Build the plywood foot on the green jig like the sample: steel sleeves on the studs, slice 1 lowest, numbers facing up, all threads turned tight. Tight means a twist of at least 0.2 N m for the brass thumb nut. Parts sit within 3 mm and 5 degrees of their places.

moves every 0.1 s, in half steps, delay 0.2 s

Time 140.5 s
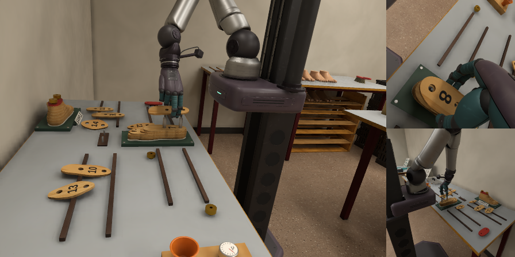C521 R488565467495597524526525407048t515514625i523577625m506577625r490543556l478542551e504447538

hold
hold
R500508496500498504500
R497516492502498507500
R497524492
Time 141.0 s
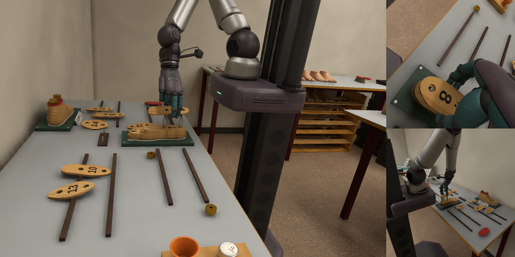C521 R488566467494597524526525407048t515514625i523577625m506577625r490543556l478542551e503446537

R498526495
R501524498
R500520500
R502514501
R502508501
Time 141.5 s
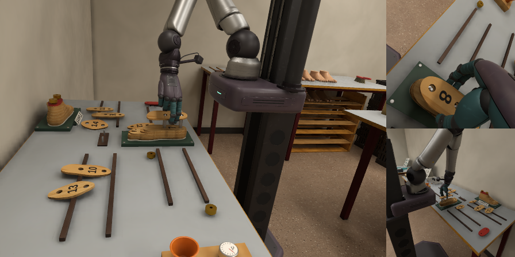C521 R487570466492597525526526407048t515514625i523577625m506577625r490543556l478542551e499447533

R501506503
R500502504
R500502506497500501500
R500500506492500499500
R502500507483500495500
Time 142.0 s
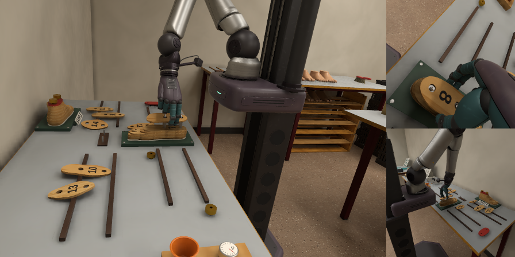C521 R487572466491597524526526407048t515514624i523577625m506577625r490543556l478542551e498447533

R502502507474500494500t500518497i500490499
R500504506469500492500
R500508504470500495500
R499506502478500496500
R500504500
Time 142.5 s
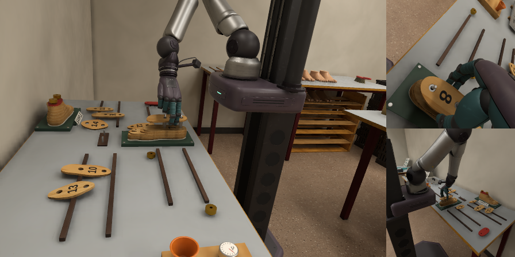C521 R487573467495600509527510404048t515514624i524577625m506578625r490543556l478542551e500459549

Rt501518497i500492499m500493499
Rm500495500
hold
hold
R503500499501494503500
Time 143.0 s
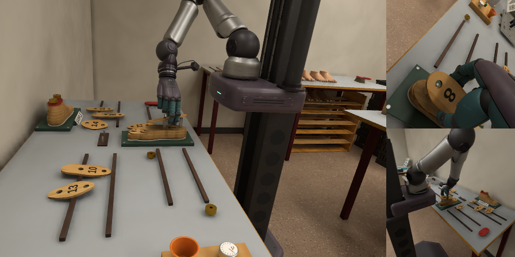C521 R487573467496600503526504404035t516519624i524572625m506567624r490543556l478542551e501464554

R504500501502490505500
R504500501503486510500
R506500502503486514500
R504500500504490512500
hold
hold
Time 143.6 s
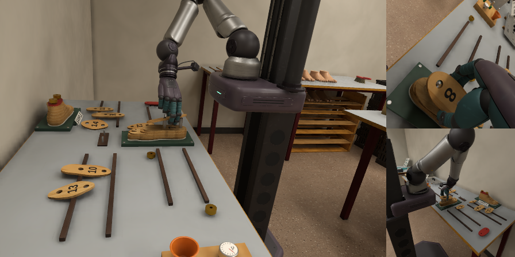C521 R487574468491599504532507406034t515520624i524571625m506567624r490543556l478542551e502462553

hold
hold
Rt500508499i500497500
Rt500499500i500499500m500500501
Rt500498500i500502500m500502500
Rt500496500i500504500m500505500
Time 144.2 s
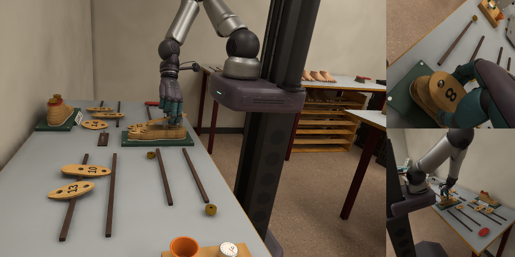C521 R487574468489599505533509406034t515520624i524571625m506566624r490543556l478542551e501461552

Rt500491500i500511500m500514500r500499502l500499501
Rt500484499i500517500m500519501r500496504l501497503
Rt500489500i500512500m500516501r500499505l500499504
Rt500495500r500499503l500499503
Ri500501500r500500506l500500506
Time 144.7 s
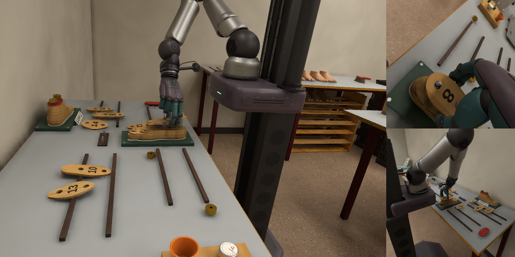C521 R487574467489599505534509406062t515506624i524585625m506582625r490541558l478540553e501461552

hold
Rt500501500m500501500r500499505
Rr500500502
hold
hold
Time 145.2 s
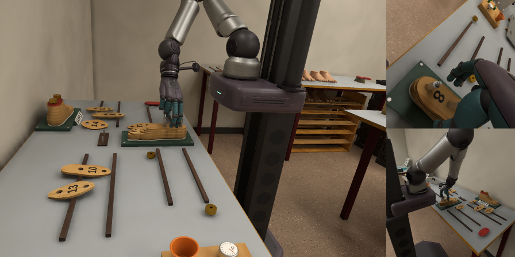C521 R487574467489599505534509406068t515505624i524588625m506588625r490540566l478540559e501461552

R496468505t500504500i500497500m500498500
R485438511t500509500i499495500m500496500r500500498l501500499
R452424531498502499500t500504500i500497500m500498500r499500500l501499500
R418430550499504497500t500499500i500501500r500500501
R385452569498508495500r500500501
R366472581497508492500
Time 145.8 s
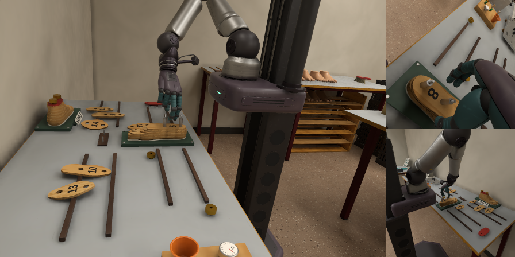C521 R483565470489599505533509406059t515511624i524584625m506586625r490540565l479539559e510461557

R357488586497510492500
R356496588497510492500
R356500588497512492500
R356504588496512494500
R357516586496512494500e440570500
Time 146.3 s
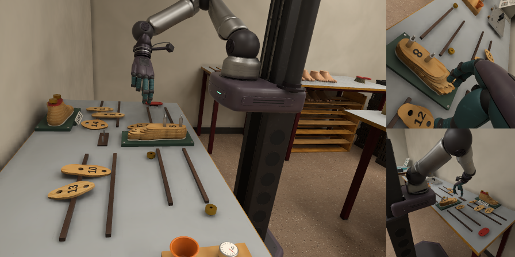C521 R456560486494600503528505404063t515508624i524586625m506586625r490540566l479539559e507471562

R362534586498510495500e431578495
R373562577498510495500
R390582567500508496500
R416588551499506497500
R440578539
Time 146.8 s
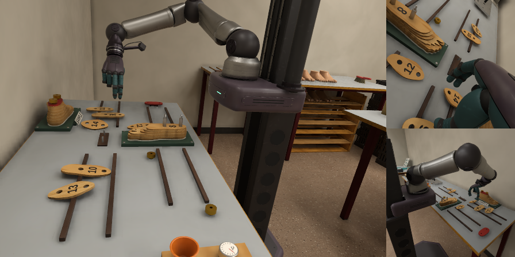C521 R428567502499600500521500402064t515508624i524586625m506586625r490540566l479539559e494487561

R465554523500502500500
hold
hold
hold
hold
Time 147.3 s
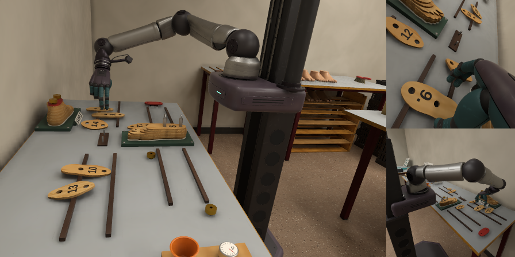C521 R418579509500600499519499402064t515508624i524586625m506586625r490540566l479539559e488496559

hold
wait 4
R501510498
R501524498502500501500
R501540498
R501546498t500505500i500494500m500495500
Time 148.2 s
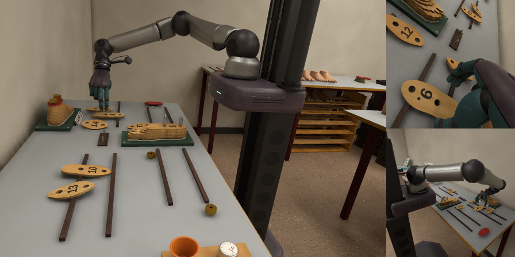C521 R418581509500600500519500402064t515508624i524586625m506586625r490540566l479539559e487497559

R503542499
R503534499t500505500i500494500m500495500
R503520499t500504500i500495500m500495500
R503510499t500504500i500495500m500495500
Rt500504500i500495500m500495500
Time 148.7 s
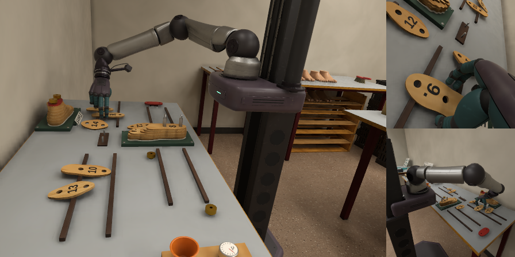C521 R418588509500600500519500402052t515513624i524580625m506580625r490540566l479539559e486501558

Rt500504500i500495500m500495500
Rt500499500i500501500m500495500
Rt500504500i500499500m500499500
Rt501511499i499496500m500497499r500500498l500501498
Rt501519497i499492499m500494498r500500497l501500497
R505484498t501518497i499492499m500493498
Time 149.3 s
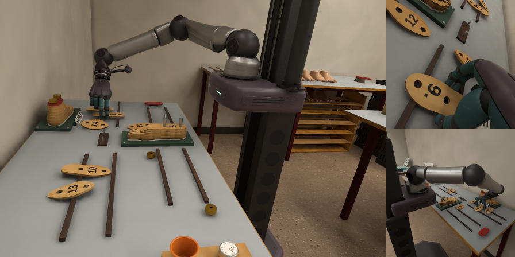C521 R418589509500600500519500402047t515514625i524576625m506575625r490540566l479539559e486501558

R512456492502500501500t501519497i499490499m500491498r500500497l501500497e514476508
R527422480504500501500t501518497i499489498r500500497e524444509
R550396466506500500500l500500498e539416511
R573384449508500501500i499490498r500500497l500500498
R594382436510500502500
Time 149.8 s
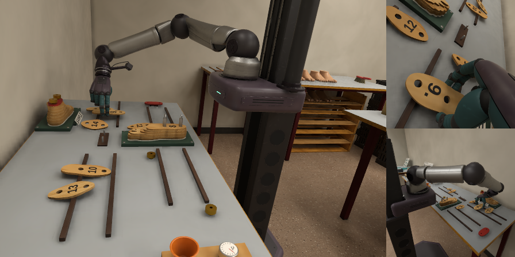C521 R420582507500600502519502402044t515516624i524576626m506575625r490540561l479539555e489494560

R611396425512500502500r500501497l500501498
R625418416514500503500
R634446409514500503500
R640470404514500501500r500501498l500501499e545406468
R644488401514500501500e535414460
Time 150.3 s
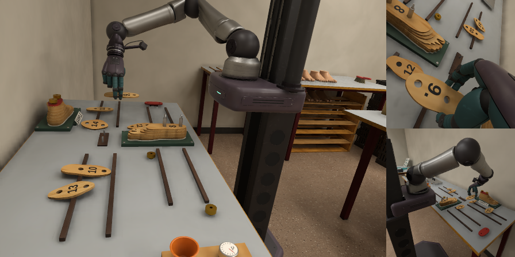C521 R439561494497600510518510402044t515516624i523575625m506575625r490541558l479540553e501470558

R645496402514500501500
R645502404512500502500r499501499l500501499
R641506407510500502500
R623520421508500501500
R594536440
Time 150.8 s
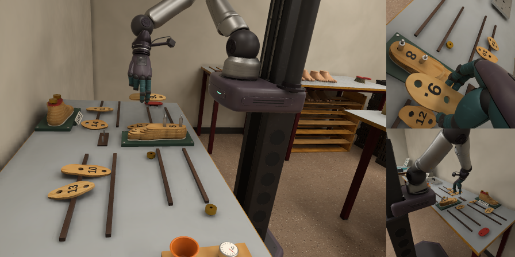C521 R467559475496598520518520404044t515516624i523575625m506575625r490542556l478541551e506453547

R559540463502500501500
R531528482
hold
hold
hold
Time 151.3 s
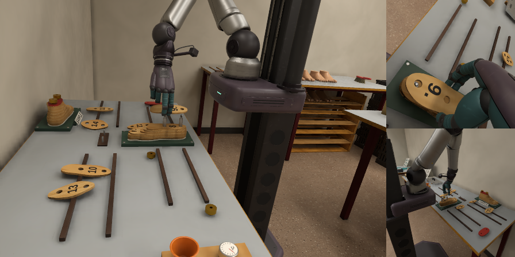C521 R482565465495597523518523404044t515516624i523575625m506575625r490542556l478542551e502447537

hold
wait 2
R499502502
hold
hold
R502500501
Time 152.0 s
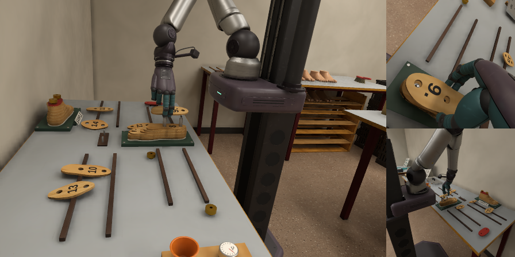C521 R482565465495597523518523404044t515516624i523575625m506575625r490542556l478542551e502448538

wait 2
R499506497
R498514495503500499500
R498522495
R500524496
R501522498
R500518500
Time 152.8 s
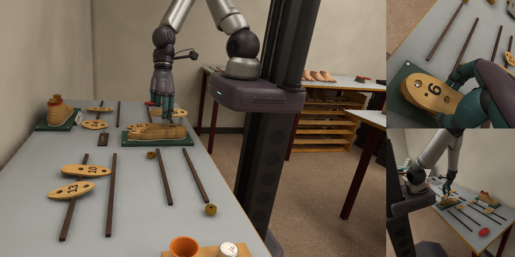C521 R482568464496597524518524405044t515516624i523575625m506575625r490542556l478542551e498449535

R502514501
R502510501
R501506503
R500502504
R500500506496500500500
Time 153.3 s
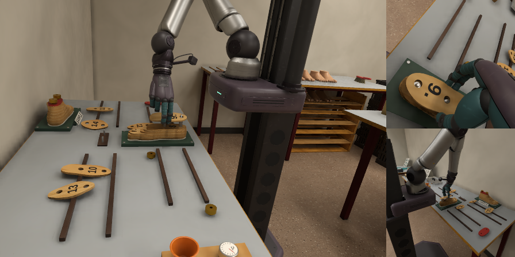C521 R481571464496597524518524405044t515516624i523575625m506575625r490542556l478542551e496450534

R500500506492500499500
R502500507483500495500
R502502507474500494500
R500504506468500494500
R500508506468500494500
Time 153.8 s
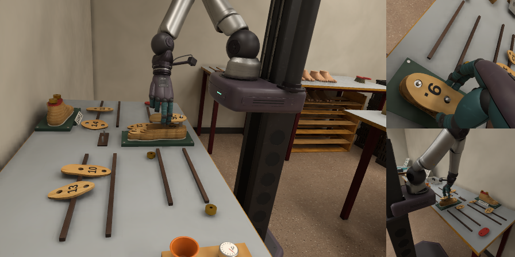C521 R481571465497598518518519403044t515516624i523575625m506575625r490542556l478542551e497455542

R500506504476500495500
hold
hold
hold
hold
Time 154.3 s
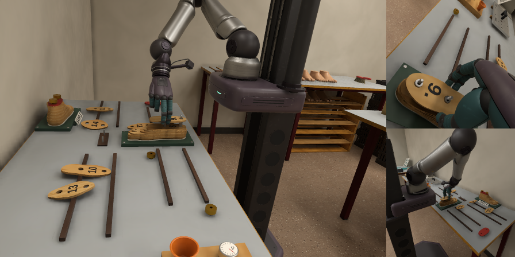C521 R481573465500600502519501402044t515516624i523575625m506575625r490542556l478542551e500467556

hold
hold
R503500499
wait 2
R503512499
R503522499
R502528501497500501500
R502526501t501514498i500493499m499493498r500501500
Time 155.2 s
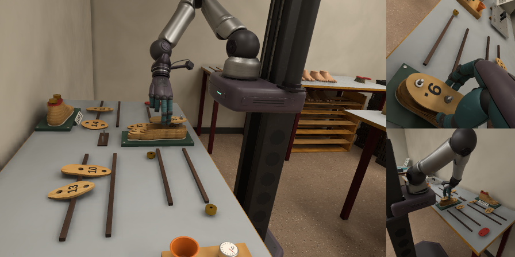C521 R481574465500600501519501402044t515516624i523575625m506575625r490542556l478542551e499468555

Rt500505500i500498500m500498500
R502508501t500499500i500501500m500501500r500499500
Rt500497500i500503500m500503500r500499500
Rt500495500i500505500m500505500
Rt500495500i500507500m500507500r500499504l500498504
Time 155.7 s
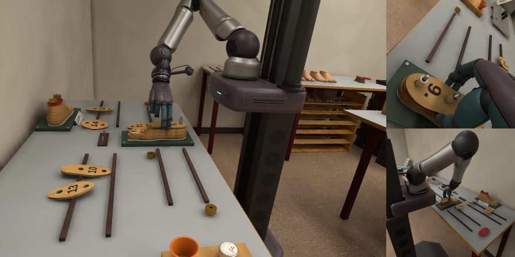C521 R481577465500600500519500402047t515514625i524577626m506576625r490542556l478542551e497471556

Rt500497500i500505500l500499503
Ri500502500m500503500r500499507l501498506
Rt500501500l501500503
Rr500499503l500500503
Rr500500502l500500502
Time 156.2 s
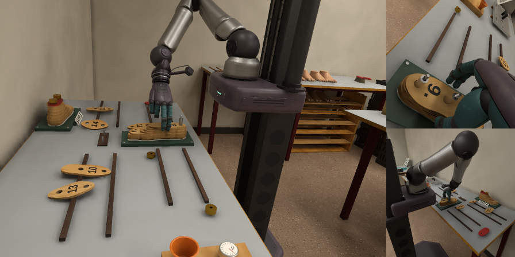C521 R481578465500600500519500402058t515510625i524583626m506583625r490540562l478540556e497471556

Rr500500502
Rr500500502
Rl501500501
Rr500500501
R501482498t500496500i500504500m500504500
R501452498l500499501
R490422481
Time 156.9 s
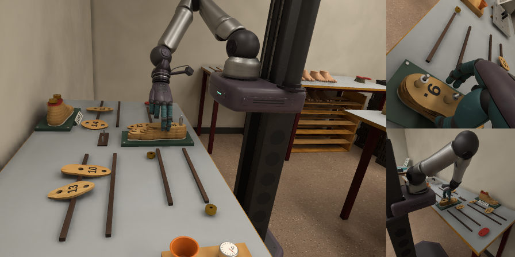C521 R481577465500600500519500402058t515510625i524584626m506584625r490540566l479540559e497470556

R474404456499498502500
R453414422
R433442390499494504500
R422470371498494506500
R415488360499492508500
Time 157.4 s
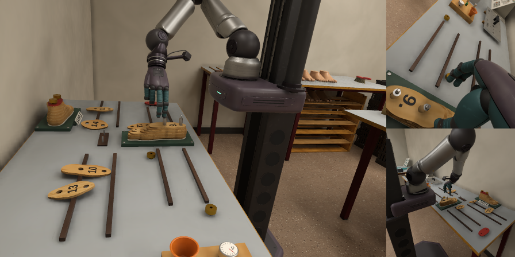C521 R475562455499600500520500402065t515507625i524587626m506587625r490540566l479539560e496463550

R414496357498492510500
R415500355498492512500
R416510358498492512500
R417526360496492511500
R422550371496492509500e419570387
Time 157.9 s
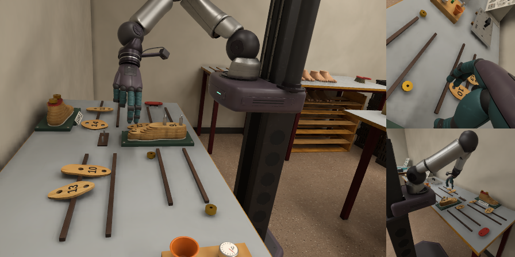C521 R457561427493600499525501403065t515507625i524587626m506587625r490540566l479539560e476466526

R429576384496492509500e425586394
R442588407499494508500e439588408
R457588429e454580424
R472570455e471560448
R485542477
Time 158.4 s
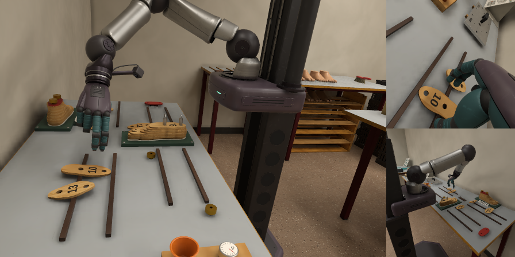C521 R443574404488599497530501405065t515507625i524587626m506587625r490540566l479539560e462481505

hold
hold
R499500502499500502500
hold
R501502503
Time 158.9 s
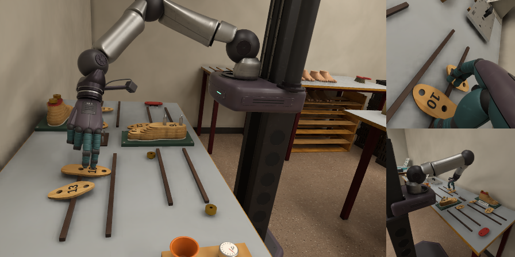C521 R441580401487599497530501405065t515507625i524587626m506587625r490540566l479539560e460485502

R501512503
R503526503
R500538504
R500544504t500504500i500496500m500495500
R499542502
R499534502t500504500i500496500m500495500
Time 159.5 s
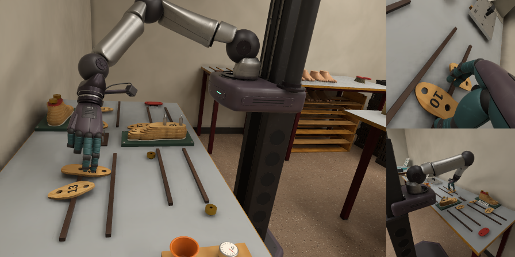C521 R441584401487599497530501405065t515507625i524587626m506587625r490540566l479539560e459489501

R501522503t500504500i500496500m500495500
Ri500495500m500495500
Rt500504500i500495500m500495500
Rt500504500i500495500m500495500
Rt500504500i500495500m500495500
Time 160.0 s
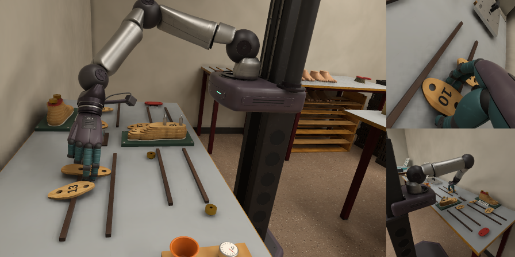C521 R441589401487599497530501405052t515513625i524582626m506579625r490540566l479539560e458492500

Rt500499500m500500499
Ri500495500
Ri500495500
R502488505i500495500
R506464511i500495500m500501501
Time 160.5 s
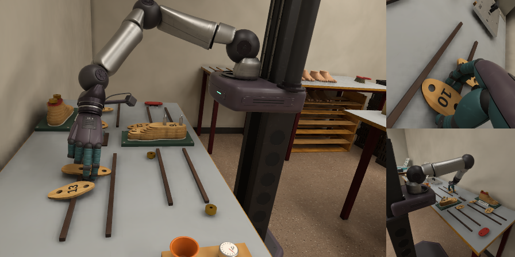C521 R441589401487599496530500405050t515513625i524579626m506577625r490540566l479539560e458492501

R515432523504500501500i500498500
R530404539506500500500t501508499i500498499m500498500r500500499l500500499
R543392560510500497500t501515498i499495499m500494499r500500497l501500497
R556388576510500495500t501519497i499492498m500492498
R566396590513500494500t501516498i499490499r500500497l501501497
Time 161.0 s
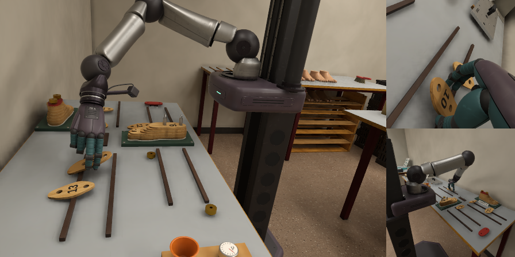C521 R443579405487599499530503405048t515514624i524577625m506577625r490540566l479539559e462480505

R574410602513500494500t502516498i499486498m500494499r500500497l501501497
R581432611516500493500i499484498
R587456618516498493500i498483498r500500497l500500498e575436578
R590478623516498493500r500500497l500500498
R591490625516498493500
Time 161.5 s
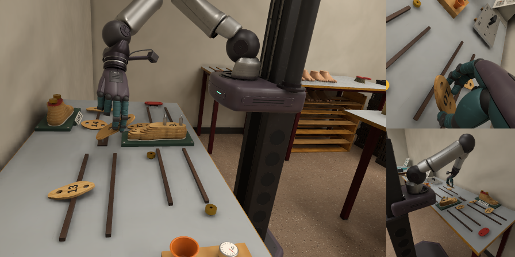C521 R457561424490599507530510405040t514518624i525578626m506567623r490540561l479540555e476461520

R592498628516500493500t504516497i498484497r500501498l500501498
R594500627516500493500
R591504624513500494500
R587508618513498494500r500501499l500501499
R575520600
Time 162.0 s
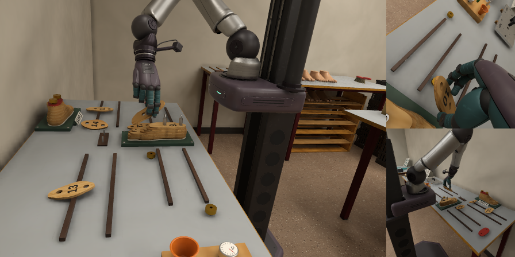C521 R475559450494598517531518407040t515518624i524578626m506567623r490541558l479541552e493452534

R556534576508498497500
R538536547r499501499
R521526523
R509514510
Rt500513497i499491498m500496499r500501499
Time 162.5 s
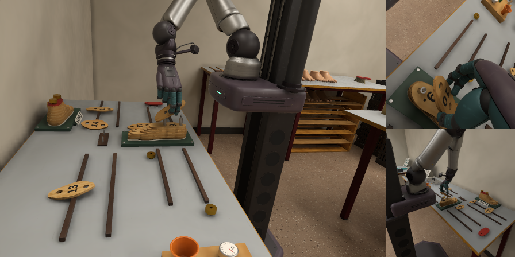C521 R487564466496597522533522408039t515518624i524577626m506567623r490542557l478541551e502450541

Rt499508498i500496500m500494499
Rt498494503i501502502m500499502r500498510l501498508
Rt499493504i501502503m500500503
Rt499495503i501500501m500499502
Rt500502501i500496500m500496500
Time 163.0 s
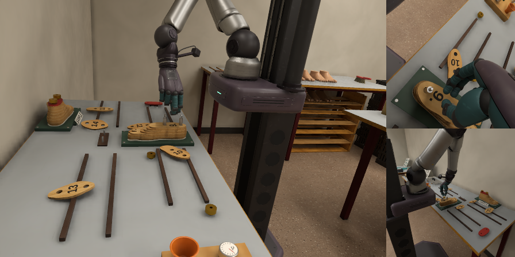C521 R488565467496597523533523408014t516534622i523562624m506564624r490540561l479540555e502450541

R500498500t500505500i500495500m500495500
Rt500505500i500496500m500495500
Rt500505500i500496500m500495500
Rt500504500i500495500m500495500
Rt500504500i500495500m500495500
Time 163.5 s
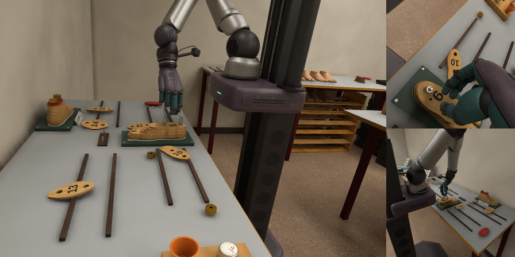C521 R488565467496597523533523408008t515535624i524558625m506559625r490540566l479539559e502450541

Rt499504500i500495500m500495500
Rt499494500i500504500m500507500
R502498501t500481500i500515500m500520500
R502496501t500469500i501532500m500530500
Rt500471500i500527501m500524501
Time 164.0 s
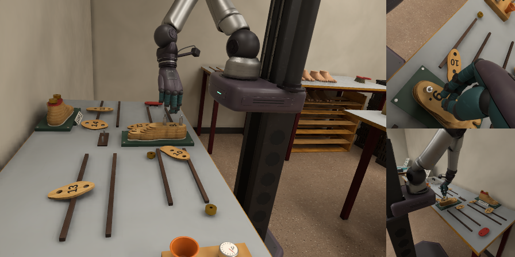C521 R488565467496597523533523408004t515537624i524555625m506557625r490540566l479539559e502450541

Ri500522500m500519500
Ri499510499
Rm500505499
hold
hold
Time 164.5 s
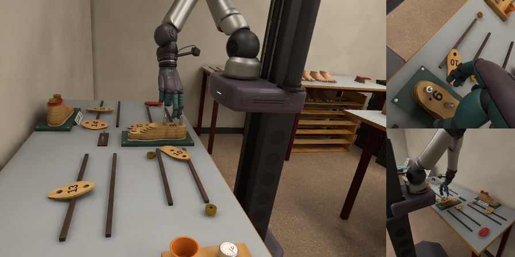C521 R488564467496597523533523408069t515505625i524588626m506589626r490540566l479539559e502450541

R502476501
R502454501
R502454501
hold
hold
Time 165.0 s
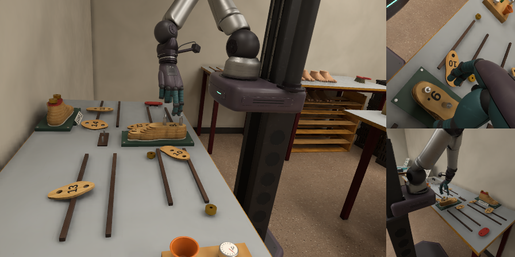C521 R488559467496597523533523408070t515504625i523589625m506589625r490540566l479539559e506448542

hold
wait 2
Rt500498500i499503501m499495499
Rt500493500i497508500m499478491
Rt500488499i494513499m499458470
Rt500486499i493512498m500461455
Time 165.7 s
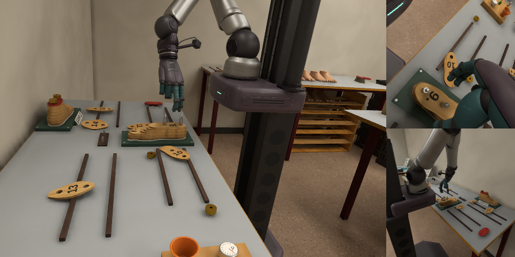C521 R488558467496597523533523408071t515503625i523591626m506587624r490540566l479539559e507448542

Ri495508498m501478460
hold
hold
hold
hold
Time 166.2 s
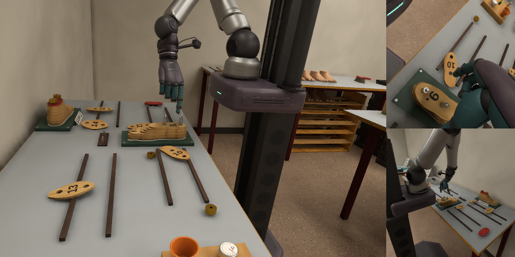C521 R488558467496597523533523408071t515488623i516605624m506544575r490540566l479539559e507448542

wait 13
R508506475494492498500t500508502i499492502
R514516448491484495500t500516501i499482497
R519530424485474490500t501516498i500483496
R521540414484466485500t500512494i500486489
R523552414481460482500t500510488i501489485
R521560418481458482500t500510485i500496492
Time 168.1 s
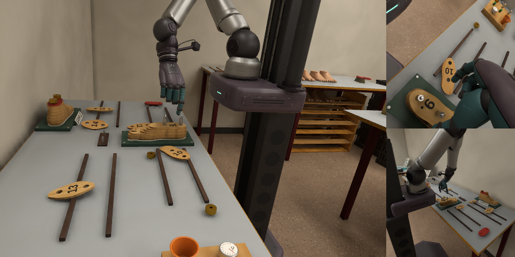C521 R490561459498598517542517411046t515504623i515587621m506544575r490540566l479539559e495455540

R522570421482458480500t500505491i501497494e377628457
R521578424484462481500t500503496i500501500e388630446
R520580433489470485500t500502501i501496499m500500499r500500499e407616440
R517574445493480491500t500503497i500498498r501500500
R515552463496488494500t500504499i500497499m500500499r500500499
